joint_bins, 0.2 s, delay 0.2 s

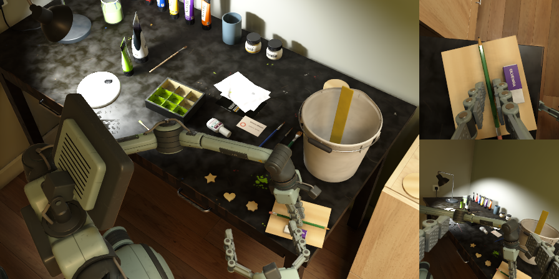R joints 30 59 37 109 -47 87 -16, 390 -315 377, 38 92 -7, 92 -38 -4, 116. L joints 82 -7 -67 62 -113 89 12, 629 -190 34, 19 -24 -95, -78 -63 0, 15. Torso joints 208. Camera 56 -722 1274, 32 56 -76, 85 -52 -3

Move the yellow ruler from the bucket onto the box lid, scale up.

129 131 118 131 120 118 129 167 133 130 131 130 132 132 126 120 128
